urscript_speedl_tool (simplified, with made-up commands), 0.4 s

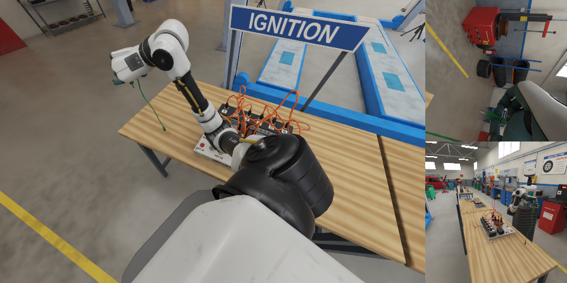R -276 278 438, -56 60 58, -73 -3 -68, 2, tips 18 34 106, 18 57 108, 6 45 62, -10 43 56, -22 42 51. Base. Head -50 55. Camera 664, 1 83 56, 100 -2 0

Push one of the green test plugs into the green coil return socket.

speedl(in_tool([-0.022, 0.007, -0.024, -0.02, -0.11, -0.08]), a=5)
rq_move(255)
set_thumb([0.000, 0.000, 0.000])
set_index([0.000, 0.000, 0.000])
set_middle([0.000, 0.000, 0.000])
set_ring([0.000, 0.000, 0.000])
set_little([0.000, 0.000, 0.000])
set_base([0.000, 0.000, 0.000])
set_head([0.00, 0.00])
